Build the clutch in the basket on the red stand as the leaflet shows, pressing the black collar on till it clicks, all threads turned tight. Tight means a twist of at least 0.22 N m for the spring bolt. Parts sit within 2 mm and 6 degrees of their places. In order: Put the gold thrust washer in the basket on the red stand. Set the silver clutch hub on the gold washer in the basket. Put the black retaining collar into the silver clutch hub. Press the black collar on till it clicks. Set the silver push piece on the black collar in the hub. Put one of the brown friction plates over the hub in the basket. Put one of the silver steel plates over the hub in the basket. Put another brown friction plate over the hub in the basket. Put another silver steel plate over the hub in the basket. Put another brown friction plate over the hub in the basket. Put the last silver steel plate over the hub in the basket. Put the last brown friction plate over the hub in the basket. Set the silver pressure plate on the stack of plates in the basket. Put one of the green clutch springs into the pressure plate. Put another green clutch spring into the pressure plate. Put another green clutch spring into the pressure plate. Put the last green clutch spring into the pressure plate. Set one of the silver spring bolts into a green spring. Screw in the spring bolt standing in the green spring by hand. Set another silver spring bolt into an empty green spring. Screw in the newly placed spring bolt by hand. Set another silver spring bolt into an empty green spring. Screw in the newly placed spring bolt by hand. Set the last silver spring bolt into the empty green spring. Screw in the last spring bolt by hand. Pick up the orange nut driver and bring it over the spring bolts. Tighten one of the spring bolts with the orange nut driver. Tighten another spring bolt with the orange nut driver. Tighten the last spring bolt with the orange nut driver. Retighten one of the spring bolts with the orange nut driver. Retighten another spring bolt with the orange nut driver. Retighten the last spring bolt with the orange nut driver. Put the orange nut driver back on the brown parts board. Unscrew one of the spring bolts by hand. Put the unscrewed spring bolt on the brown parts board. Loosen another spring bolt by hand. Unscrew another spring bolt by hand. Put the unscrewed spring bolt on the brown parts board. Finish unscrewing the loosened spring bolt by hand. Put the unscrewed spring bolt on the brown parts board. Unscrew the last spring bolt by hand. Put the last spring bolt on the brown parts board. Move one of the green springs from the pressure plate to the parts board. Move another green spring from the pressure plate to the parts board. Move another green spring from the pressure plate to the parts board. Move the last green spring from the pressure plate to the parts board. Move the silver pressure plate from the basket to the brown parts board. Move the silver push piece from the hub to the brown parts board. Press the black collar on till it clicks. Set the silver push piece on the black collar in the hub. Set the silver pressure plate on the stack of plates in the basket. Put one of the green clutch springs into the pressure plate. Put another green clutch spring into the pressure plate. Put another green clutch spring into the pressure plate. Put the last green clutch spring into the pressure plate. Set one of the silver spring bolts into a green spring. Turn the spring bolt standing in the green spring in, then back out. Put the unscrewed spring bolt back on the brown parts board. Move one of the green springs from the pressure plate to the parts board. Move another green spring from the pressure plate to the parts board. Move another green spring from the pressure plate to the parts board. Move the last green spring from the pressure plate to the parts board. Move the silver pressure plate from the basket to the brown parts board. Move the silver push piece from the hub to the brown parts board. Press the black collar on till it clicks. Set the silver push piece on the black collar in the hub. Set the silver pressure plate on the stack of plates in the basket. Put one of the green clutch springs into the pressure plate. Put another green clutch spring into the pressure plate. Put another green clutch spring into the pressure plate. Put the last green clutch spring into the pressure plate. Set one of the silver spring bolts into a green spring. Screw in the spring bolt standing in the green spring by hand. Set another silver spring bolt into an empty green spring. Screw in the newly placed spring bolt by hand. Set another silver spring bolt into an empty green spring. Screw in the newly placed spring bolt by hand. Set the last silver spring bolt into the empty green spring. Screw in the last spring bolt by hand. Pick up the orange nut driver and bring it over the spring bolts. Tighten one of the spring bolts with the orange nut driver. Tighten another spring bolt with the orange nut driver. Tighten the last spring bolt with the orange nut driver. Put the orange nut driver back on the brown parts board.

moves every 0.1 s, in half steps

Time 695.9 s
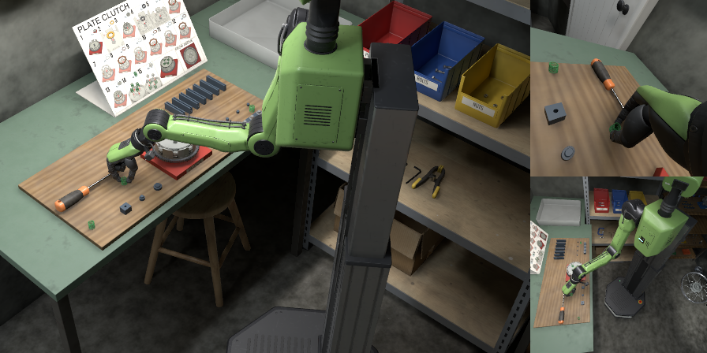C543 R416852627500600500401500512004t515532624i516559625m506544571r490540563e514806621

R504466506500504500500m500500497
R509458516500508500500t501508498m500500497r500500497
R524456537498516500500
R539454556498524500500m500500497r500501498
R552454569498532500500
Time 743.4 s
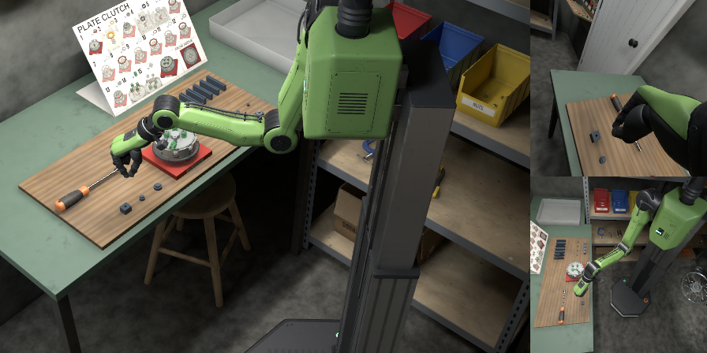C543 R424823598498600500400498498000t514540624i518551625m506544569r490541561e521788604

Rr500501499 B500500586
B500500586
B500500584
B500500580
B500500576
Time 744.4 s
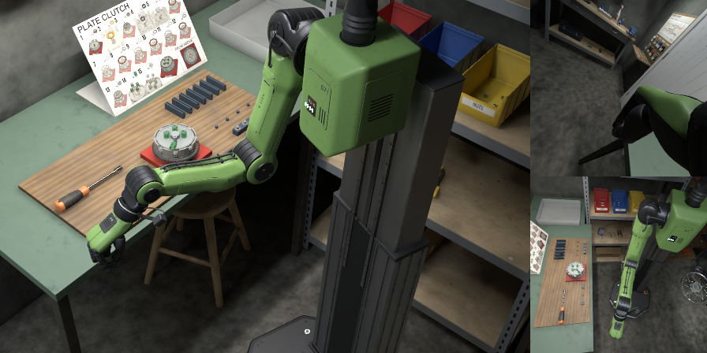C543 R425823523498600499414498448000t514540624i518551625m506544568r490542560e506788577

R500500502 B500500530
B500500520
R500500502 B500500510
hold
hold
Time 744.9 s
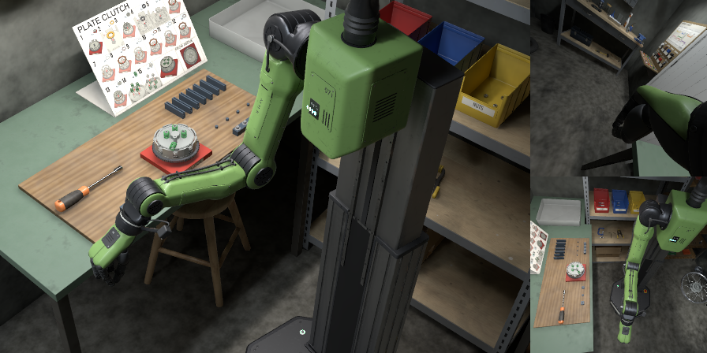C543 R428823514498600499418498443000t514540624i518551625m506544568r490542560e505788573

B500500500
hold
hold
R501500514502502500500t500502499i500499499r500499501
R502498532504504500500t500494500i499507501m500500503r500499503
R503496560508506502500t500486501i498516501m500500505r500499505
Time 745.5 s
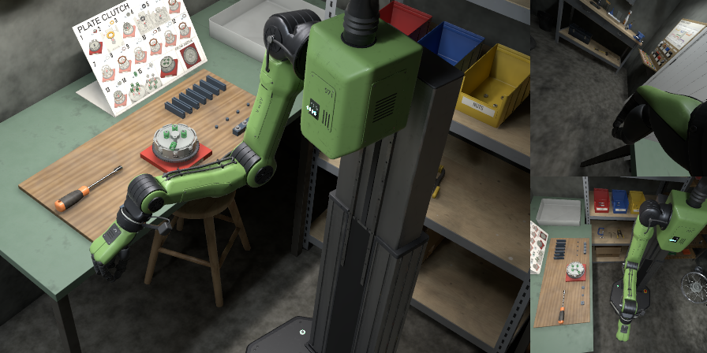C543 R428823518498600501417499444000t514537623i517555626m506544570r490541562e505788575

R504492580510510501500t500484501i498518501m500500505r500499505
R507490596512512501500i499512499
R510488602512514503500t500495500i499505499r500500501
R510486606514514503500m500500501
R510486608516514503500t501500500
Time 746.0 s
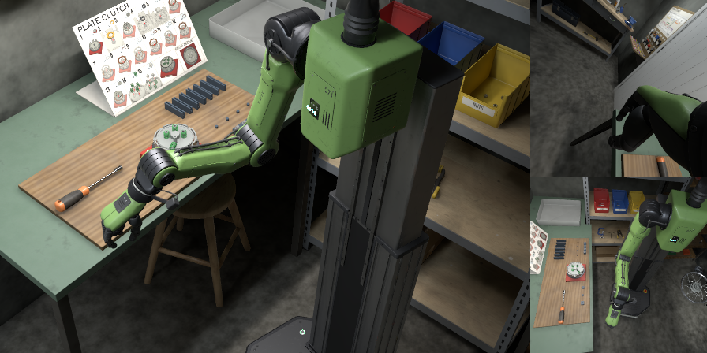C543 R431820544496599512411502454018t514524624i515570625m506544574r490540566e507789594

R512484607516514503500t501501500
R514484607518514503500
R514484605518514503500t500501500
R514484605518514503500
R516482605520516503500
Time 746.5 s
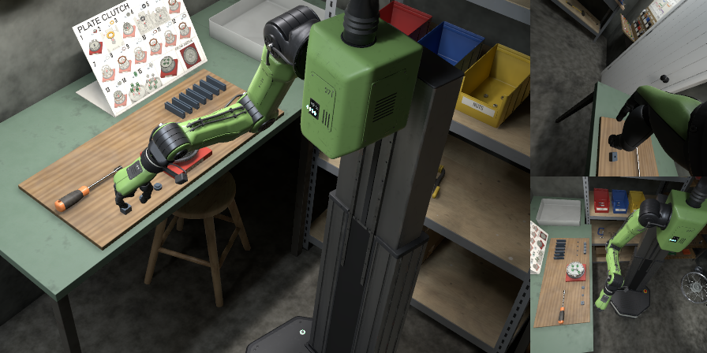C543 R434816571496596527406505466017t515525624i515570625m506544574r490540566e507783619

R516480605520516503500
R518480603520516505500
R518480603522516505500
R518480603524516505500
R520480601524516505500
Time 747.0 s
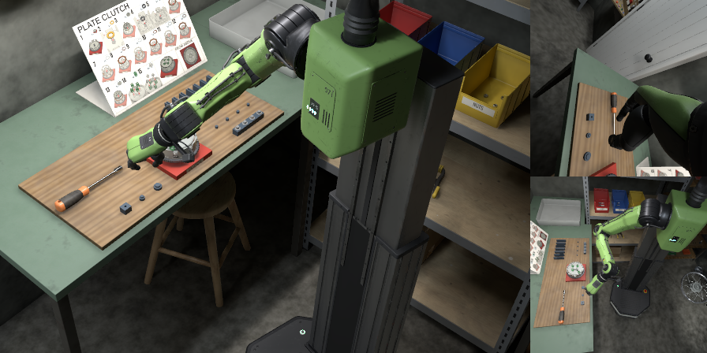C543 R439810599497589545402507481017t515525624i515570625m506544574r490540566e504766643

R522480601524516505500
R522480601526518505500
R522480601528518504500
R522480601528518506500
R523482595526516507500
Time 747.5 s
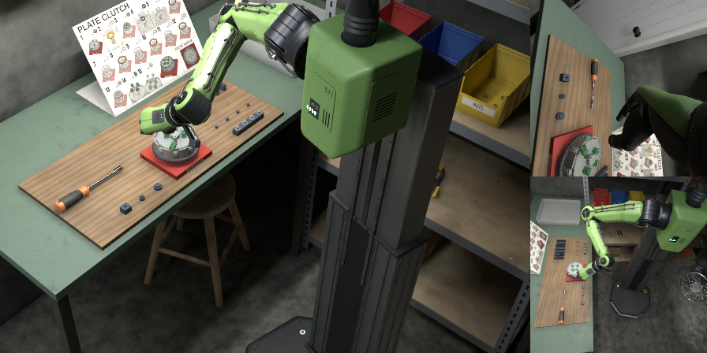C543 R445805626501577564400504497017t515525624i515570625m506544574r490540566e496741659

R523484585524514507500
R518488563520512505500
R512492541514508503500
R507496520
hold
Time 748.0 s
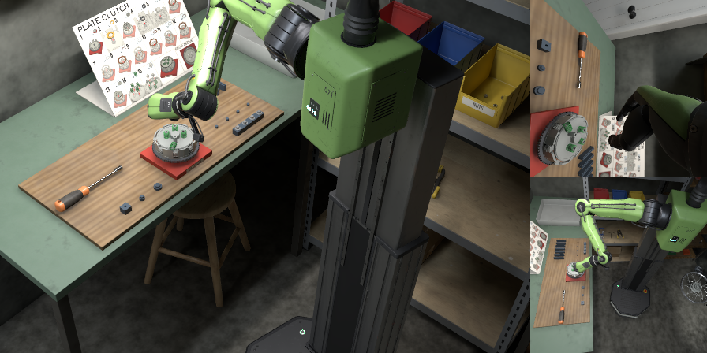C543 R448803638503568573400500504017t515525624i515570625m506544574r490540566e490728661

R500500500
hold
hold
R500508500e500510500
R500522500e500524500
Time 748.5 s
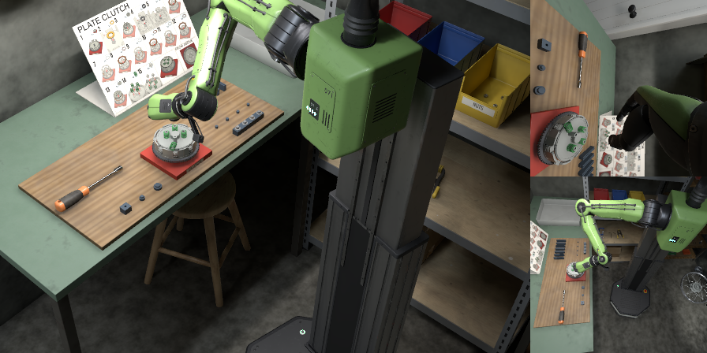C543 R448804638503568573400500505017t515525624i515570625m506544574r490540566e490729661

R500538500e502538500
R500552500e506550502
R500558498e508556502
R502554498e506554500
R502548498e502548500
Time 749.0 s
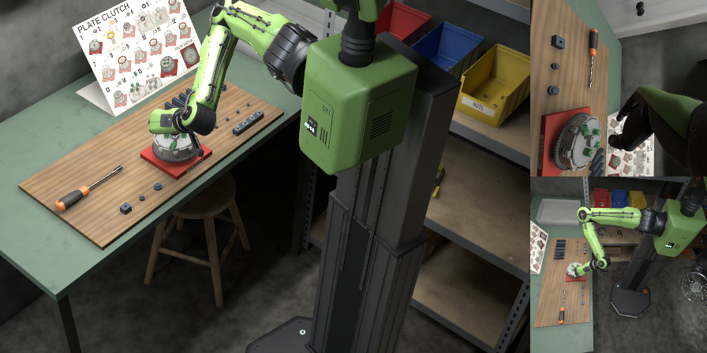C543 R448817638504569573400501505017t515525624i515570625m506544574r490540566e491741661

R502548498e500548500
R500548498e502548500
R500548498e502548500
R500542498e498544500
R502530498e494534498
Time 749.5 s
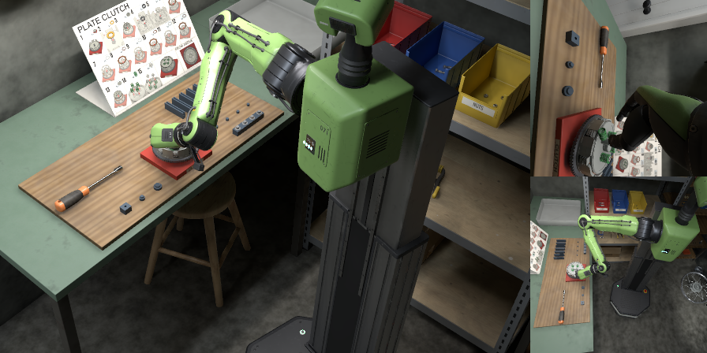C543 R448828638504568573400500505017t515525624i515570625m506544574r490540566e490753661

hold
hold
hold
hold
hold
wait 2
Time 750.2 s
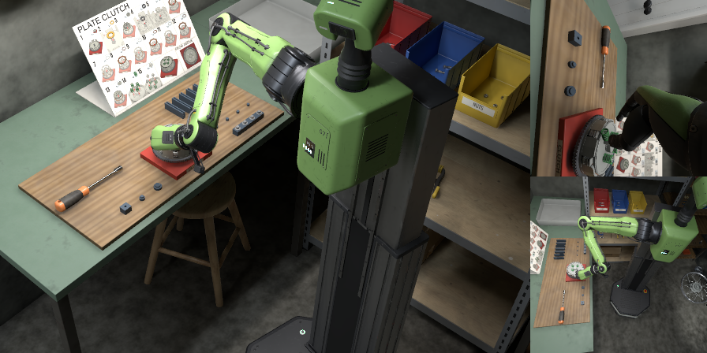C543 R448829638503568573400500505017t515525624i515570625m506544574r490540566e490755661

hold
R500506506500504500500
R503512512500508500500
R503518516498510500500
R503520516498510500500
R503518514498510500500
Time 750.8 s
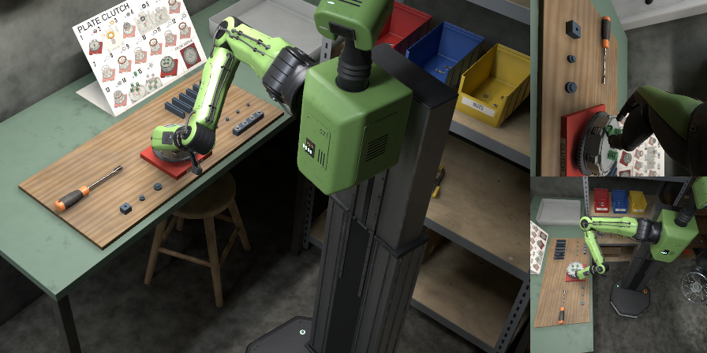C543 R449832641508569572401500511017t515525624i515570625m506544574r490540566e493758661

R501512510500508500500
R500510506500508502500
R500508506500506502500
R502508506500506500500
R500508504500504500500
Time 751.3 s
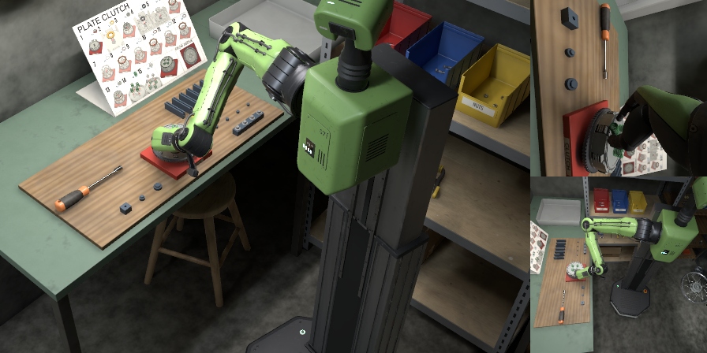C543 R450835643513569571402500518017t515525624i515570625m506544574r490540566e496762661

R500504502
hold
Rt500504500i500498500
Ri500497500
Rt500504500
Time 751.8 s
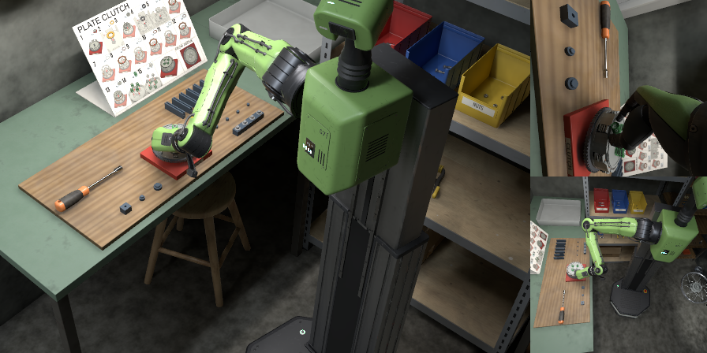C543 R450836643513569571402500518013t515528624i515569625m506544574r490540566e497763661

Rt500504500i500497500
Rt500504500i500497500
Rt500504500i500497500
Rt500504500i500496500
Rt500504500i500496500
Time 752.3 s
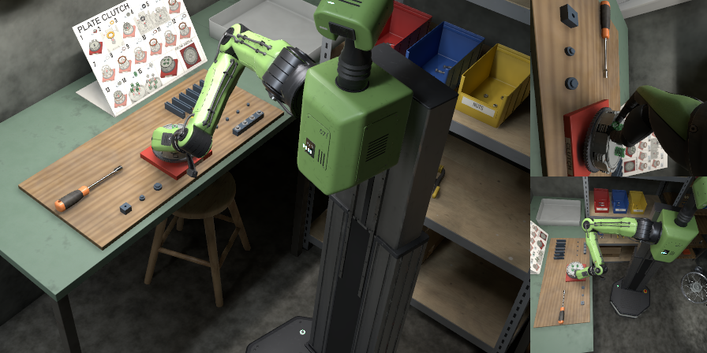C543 R450836643513569571402500518006t515533624i515564626m506544574r490540566e497763661

Rt500504500i500496500
Rt500500499i500499500
Rt501504498i501495498m500500499r500500499
Rt501506498i501492498m500500497r500500497
Ri501493498
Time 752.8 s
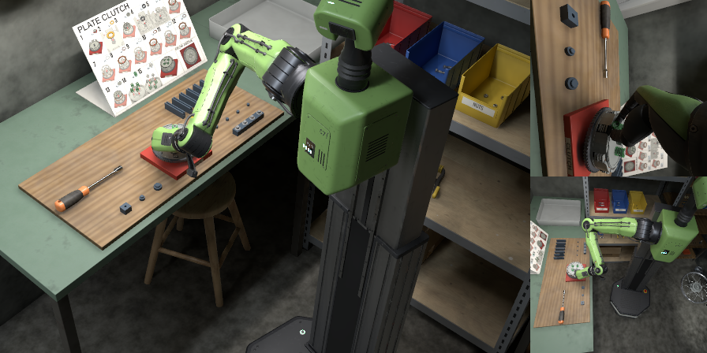C543 R450836643513569571402500518003t515534624i516561625m506544573r490540565e497763661

Rm500500497r500500497
Rt501507498m500500497r500500497
Rm500500497
Rm500500497r500500497
hold
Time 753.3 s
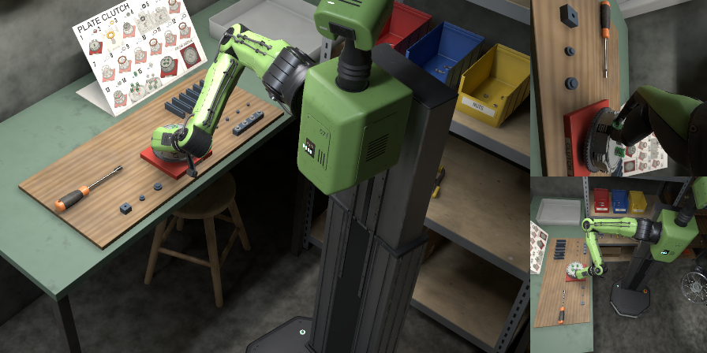C543 R450836643513569571402500518003t515535624i516561625m507544568r490540560e497763661

Rm500500497r500501498
hold
hold
R500494498502498500500t500506498m500501498r500501499
R500488498504494500500
R502482496504492500500
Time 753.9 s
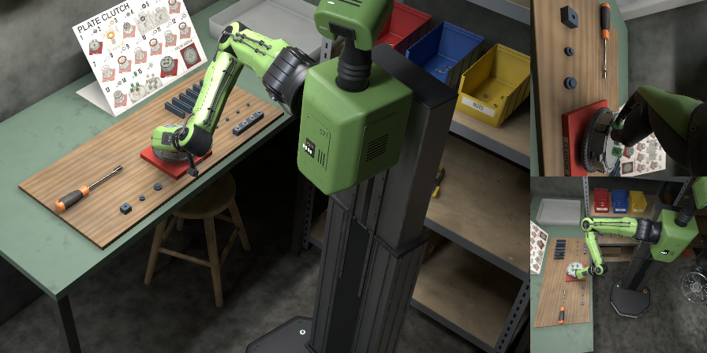C543 R449834643512568572401500516003t515535624i516561625m507545565r490542558e496761661

R502478494506490500500
R500474492508492500500
R500470492510494499500
R500472492508496502500
R502476494508496502500
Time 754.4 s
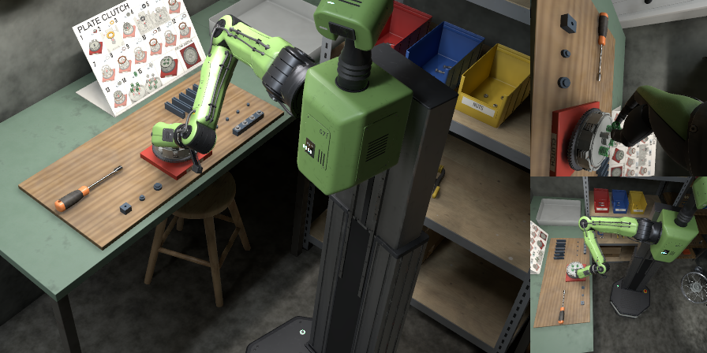C543 R449827641507564577400499510003t515535624i516561625m507545564r490542558e491756661

R500486496
R500494498
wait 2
B500500498
B500500491
B500500481
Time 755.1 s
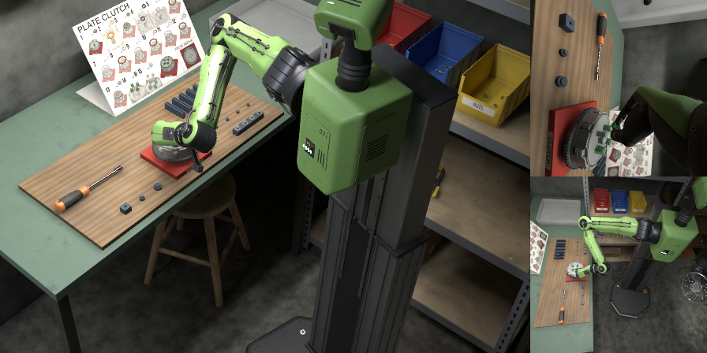C543 R450826642507562578401499510003t515535624i516561625m507545564r490542558e491755662

R502500500500500500500 B500500470
B500500461
R502500502 B500500452
B500500443
B500500436
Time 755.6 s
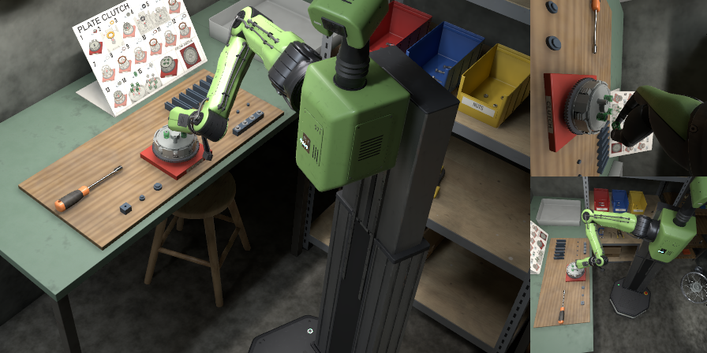C543 R463826658519562576403499524003t515535624i516561625m507545564r490542558e506755671

R502500500 B500500430
B500500425
R502500500 B500500419
B500500416
B500500415
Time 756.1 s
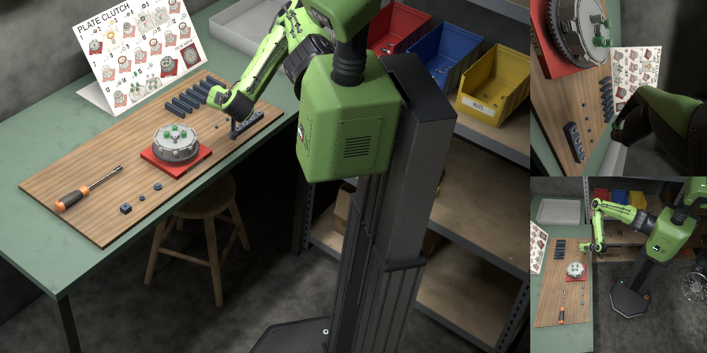C543 R493826682538562568413499550003t515535624i516561625m507545564r490542558e538755683

B500500414
B500500415
B500500416
B500500420
B500500424
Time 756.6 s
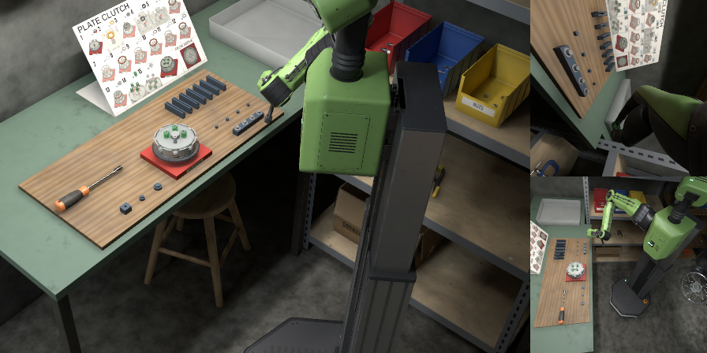C543 R532826698557562554432499573003t515535624i516561625m507545564r490542558e575755685

B500500431
B500500437
Rt502506498 B500500445
B500500453
R498498500 B500500462
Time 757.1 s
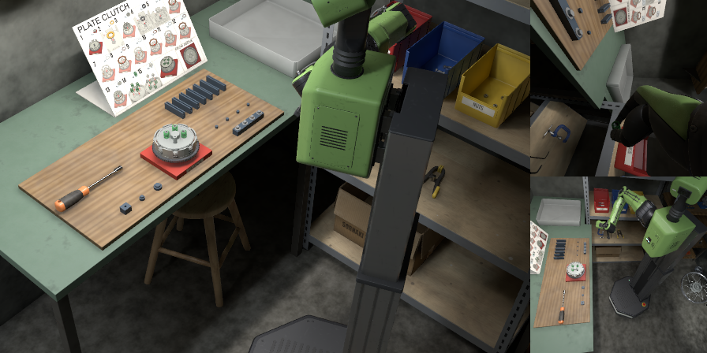C543 R561826701567562540449499586003t516535624i516561625m507545564r490542558e601755680

B500500471
B500500481
R498500500
R496500500
hold
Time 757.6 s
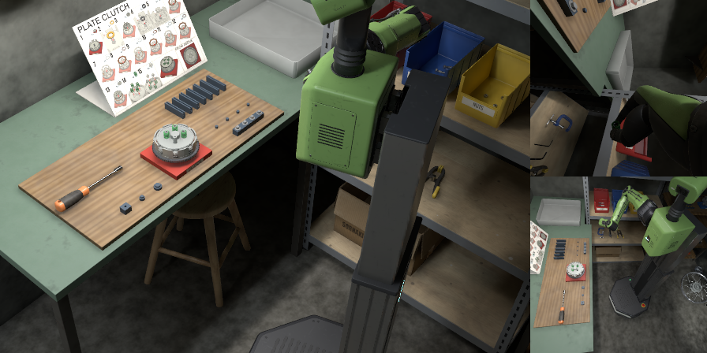C543 R570826701569563536455499589003t516535624i516561625m507545564r490542558e608755677

Rt500506499
hold
hold
hold
hold
hold
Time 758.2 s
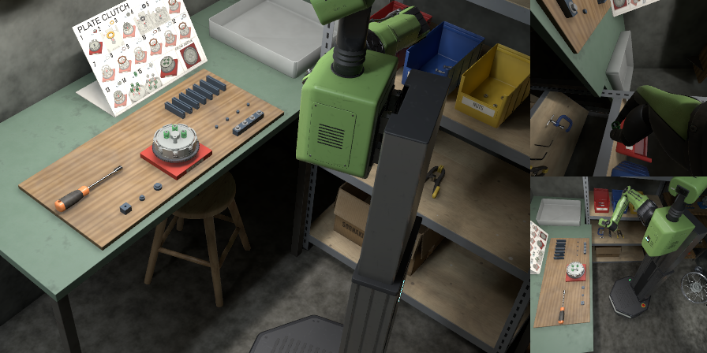C543 R569826701569562536455499589004t516534624i516561625m507545564r490542558e608755677

hold
R490502497498500504500
R477504491497500510500
R459506484493500518500
R443510479489498527500
R429512476488498533500
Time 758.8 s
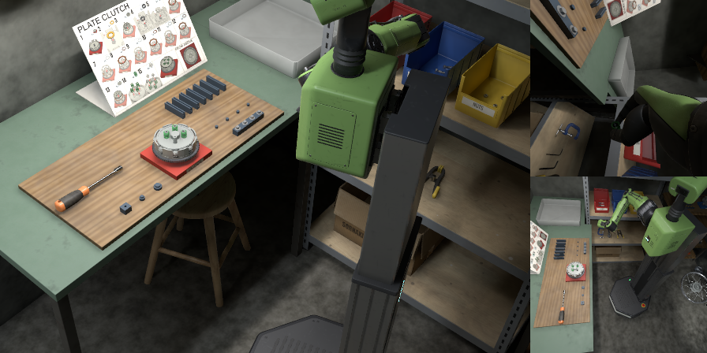C543 R561828699561572533455498589004t516534624i516561625m507545564r490542558e609761675

R422512472486498535500
R420512472486498537500
R418510471486500537500
R418508471486500537500
R418508469486498537500
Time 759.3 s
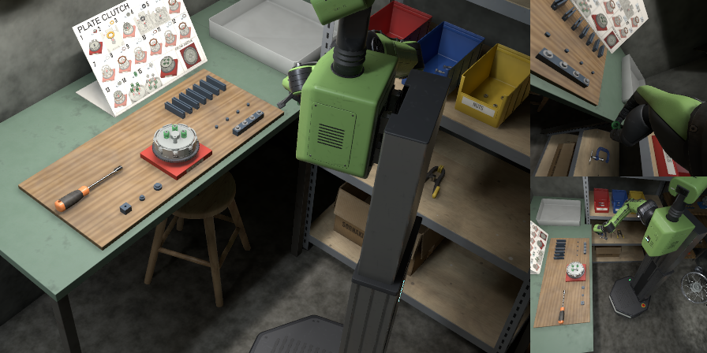C543 R540831691535591523455494589004t516534624i516561625m507545564r490542558e607776667

R416506469486498537500
R416506469486500537500
R416504467486500537500
R414502465486500537500
R412498465484500535500
